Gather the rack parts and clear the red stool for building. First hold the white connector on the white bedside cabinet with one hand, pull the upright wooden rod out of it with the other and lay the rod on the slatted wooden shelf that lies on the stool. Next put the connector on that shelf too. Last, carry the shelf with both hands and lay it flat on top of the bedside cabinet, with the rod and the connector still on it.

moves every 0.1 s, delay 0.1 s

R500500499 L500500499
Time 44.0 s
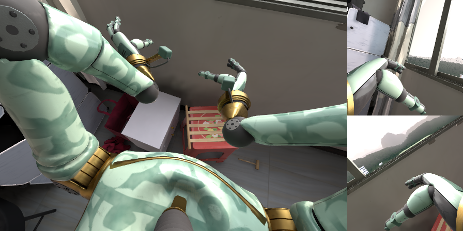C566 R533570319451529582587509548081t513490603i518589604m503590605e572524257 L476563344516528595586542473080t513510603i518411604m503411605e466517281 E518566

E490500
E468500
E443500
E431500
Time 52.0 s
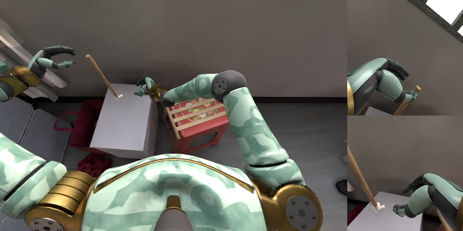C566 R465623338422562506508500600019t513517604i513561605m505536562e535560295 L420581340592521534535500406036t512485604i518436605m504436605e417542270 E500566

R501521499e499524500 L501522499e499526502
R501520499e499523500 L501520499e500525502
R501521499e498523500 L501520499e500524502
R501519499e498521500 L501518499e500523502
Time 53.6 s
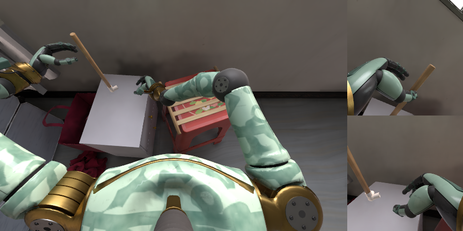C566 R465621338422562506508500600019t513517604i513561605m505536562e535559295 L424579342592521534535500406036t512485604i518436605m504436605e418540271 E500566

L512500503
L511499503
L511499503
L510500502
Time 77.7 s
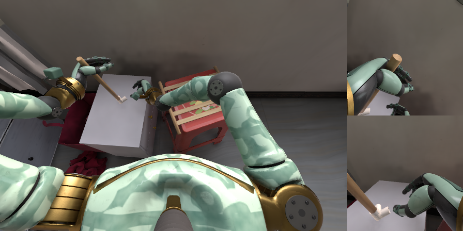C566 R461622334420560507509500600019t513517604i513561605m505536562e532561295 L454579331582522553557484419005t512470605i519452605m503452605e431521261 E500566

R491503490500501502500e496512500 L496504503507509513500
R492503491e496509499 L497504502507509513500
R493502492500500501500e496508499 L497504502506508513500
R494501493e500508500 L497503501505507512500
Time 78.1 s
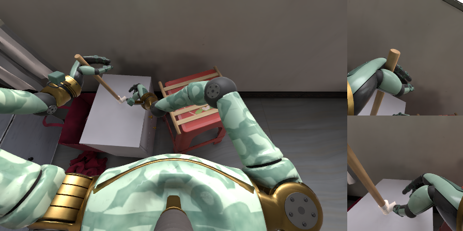C566 R457624330419559508510500600019t513517604i513561605m505536562e531565295 L452582332583534544546503411006t513470605i518452605m503452605e430523264 E500566

R496501494500500501500e500509501 L498502501505507510500
R498501496e500508500 L499502501504506508500
Re499505500 L499502500503503505500
L500501500502502503500
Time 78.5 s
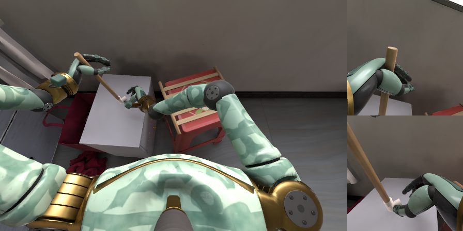C566 R455624328419558508510500600019t513517604i513561605m505536562e531568295 L451583333582543539536514408006t513470605i518452605m503452605e430525266 E500566

hold
hold
hold
R495503500
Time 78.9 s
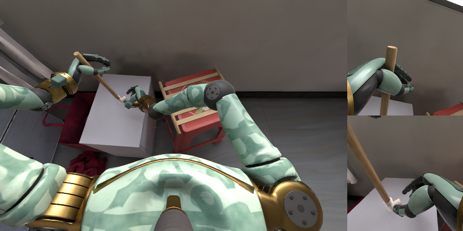C566 R455624328419558508510500600019t513517604i513561605m505536562e531568295 L450583333581544538535516408006t513470605i518452605m503452605e429525266 E500566

R489507500500499501500e495517497
R486510500e494525496
R486510502501499500500e491524494
R488509501501498500500e490518493
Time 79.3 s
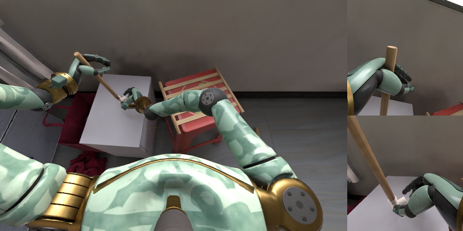C566 R450628329418557507509500600019t513517604i513561605m505536562e529573294 L450583333581544538535516408006t513470605i518452605m503452605e429525266 E500566

R491507500e492514493
R493506500e493511493
R495505500e494510494
Re497507497
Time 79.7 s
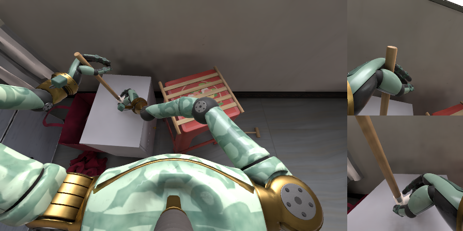C566 R445631330418557506507500600019t513517604i513561605m505536562e526580291 L451584333581544538535516408006t513470605i518452605m503452605e429525266 E500566

hold
R501499499
hold
Rt500505500i500496500
hold
Ri500496500
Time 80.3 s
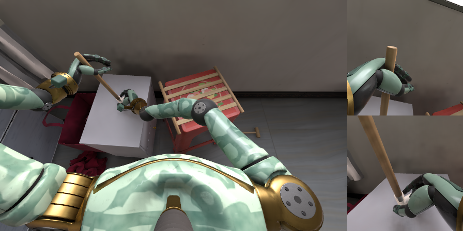C566 R445631329418557506507500600018t513518604i513561605m505536562e525581291 L451583333581544538535516408006t513470605i518452605m503452605e429525266 E500566

Rt500503500i500496500
Rt500503500i500496500
Rt500503500i500496500
Rt500503500i500496500
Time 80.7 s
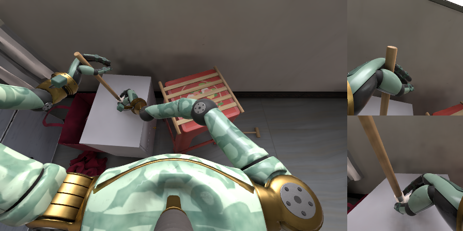C566 R445631329418557506507500600011t513523604i513556605m505536562e525581291 L451583333581544538535516408006t513470605i518452605m503452605e429525266 E500566

Rt499503500i500496500
Rt500506498i501493498
Rt502522492i504478491m500500498
Rt505535481i507466479m501500497
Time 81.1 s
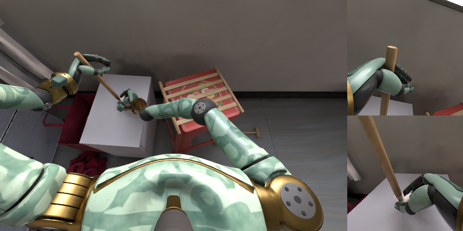C566 R445631329418557506507500600008t513525604i513554606m505536562e525581291 L451583333581544538535516408006t513470605i518452605m503452605e429525266 E500566

Rt506538477i507463475
Rt506537478i505463475m500500497
Rm500500497
hold
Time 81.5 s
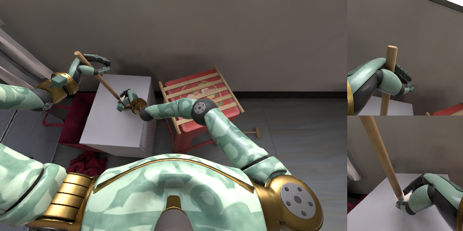C566 R445631329418557506507500600004t512528603i514552605m506536559e525581291 L451583333581543538535516408006t513470605i518452605m503452605e429525266 E500566

Rm500500497
hold
hold
Rm500500498 Lt500508500i500491500m500491500
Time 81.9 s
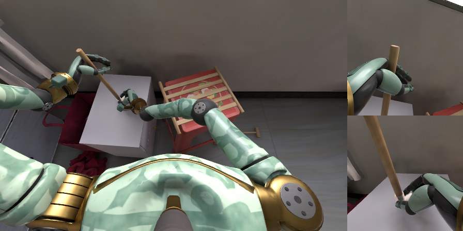C566 R445631329418557506507500600004t513527604i513552605m505536555e525581291 L451583333581544538535516408006t513470605i518452605m503452605e429525266 E500566

Lt500517500i500483500m500483500
Lt500524500i500476500m501480500
Lt500527500i500473500m501478501
Rm500501499 Lt500527498i500475499m500473500
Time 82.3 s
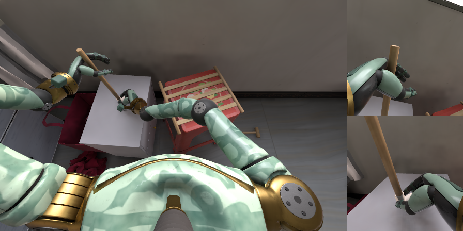C566 R445631329418557506507500600004t513527604i513552605m505536554e525581291 L451583333581544538535516408034t512484605i518437606m503437605e429525266 E500566

hold
Li500491498m500487499
hold
hold
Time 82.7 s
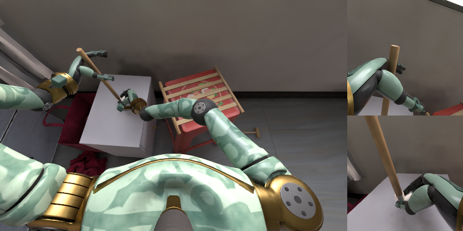C566 R445631329418557506507500600005t513527604i513552605m505537553e525581291 L451583333581543538535516408080t512509603i518412605m503412606e429525266 E500566

hold
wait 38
L502499496
L503498493
L503499494
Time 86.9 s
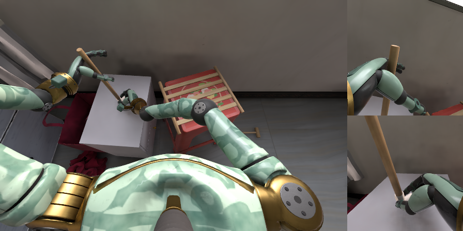C566 R445631329418557506507500600005t513527604i513552605m505537553e526581291 L451583332581543538535516408080t512511603i518410604m504410605e430525266 E500566

hold
hold
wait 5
Lt508495502i500497499m500499500
Lt533476501i501491496m500490498
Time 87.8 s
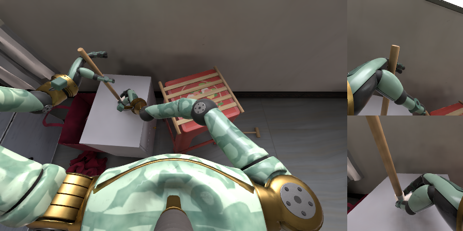C566 R445631329418557506507500600005t513527604i513552605m505537553e525581291 L451583331581543538535516408080t512511603i518410604m504410605e430524265 E500566

Lt549450488i503478487m500481496
Lt542429471i504474481m500469486
Lt509424460i503481484m500471483
Lt489445467m500484489
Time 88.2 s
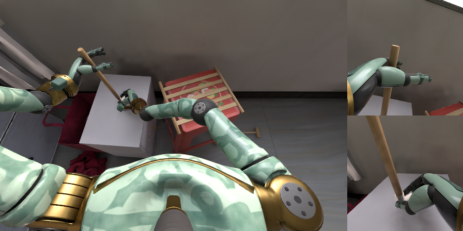C566 R445631329418557506507500600005t513527604i513552605m505537553e525581291 L451583331581544538535516408065t560469596i520391593m503391601e430524265 E500566

Lt487472482i501495495m500493494
Lt492490493i501500499m500500499
Lt496497498i499516508m500511506
Lt495497500i498537509m500532512
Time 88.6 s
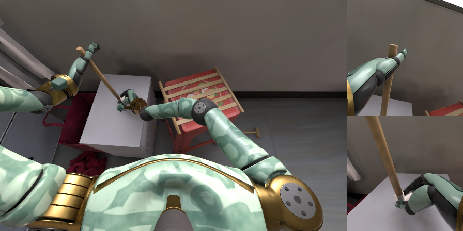C566 R445631329418557506507500600005t513527604i513552605m505537553e526581291 L451583331581544538535516408029t559421565i522382585m503374589e430524265 E500566

Lt498500501i498544501m501543508
Lt499501501i499531496m501542498
Lm500525495
Lt497499500i500507496
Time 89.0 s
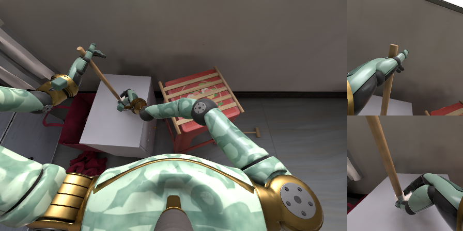C566 R445631329418557506507500600005t514527604i513552605m505537553e526581291 L451583331581544538535516408000t557422567i519427591m504417599e430524265 E500566

Lt497497498i500505497m500504497
Lt497498500m500506496
Li500501500m500513492
Lt498499500i500499501
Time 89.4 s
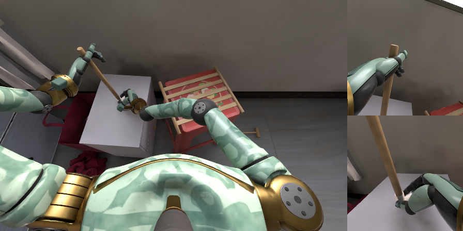C566 R445631329418557506507500600005t514527604i513552605m505537553e525581291 L451583331581544538535516408000t556421567i519433587m504430593e430524265 E500566

Lm500511493
Lm500510492
Lm500509491
Lm500507491
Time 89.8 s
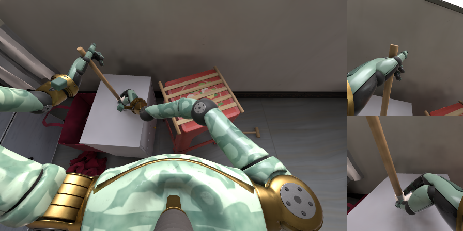C566 R445631329418557506507500600005t514527604i513552605m505537553e526581291 L451583331581544538535516408000t555421568i519432588m504444584e430524265 E500566

Lm500506491
Lm500505490
Lm500506490
Li500505496m500501498
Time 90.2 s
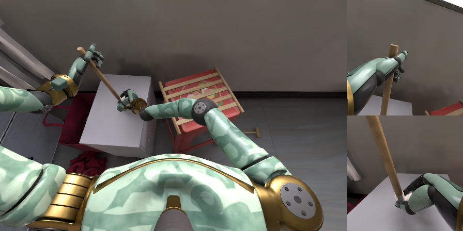C566 R445631329418557506507500600005t514527604i513552605m505537553e526581291 L451583331581544538535516408000t555421568i519432588m504453573e430524265 E500566

Li500507495m500501498
R501500499 Li500508495m500501497
Li500508496m500502495
Li499509494m500502494
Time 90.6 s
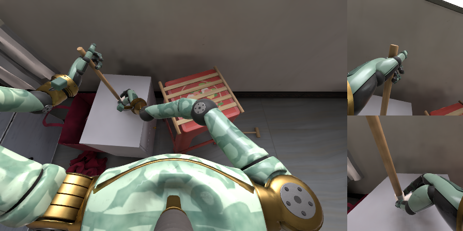C566 R445631329418557506507500600005t514527604i513552605m505537553e525581291 L451583331582543538535516408000t555421567i519438584m504456569e430524265 E500566

Li499508494m500501494
Li500507494m500501493
Li500506495m500501493
Li500505494m500501494
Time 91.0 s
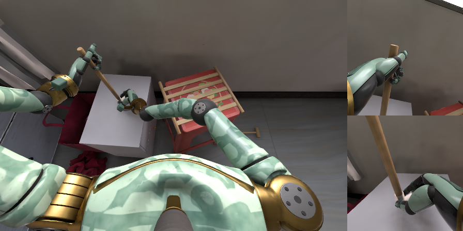C566 R445632329418557506507500600005t514527604i513552605m505537553e525581291 L451583331582543538535516408000t555421568i519447577m504459563e430525265 E500566

Li500505494m500500494
Li500504494m500500494
Li500503494m500500494
Li500503494m500499494
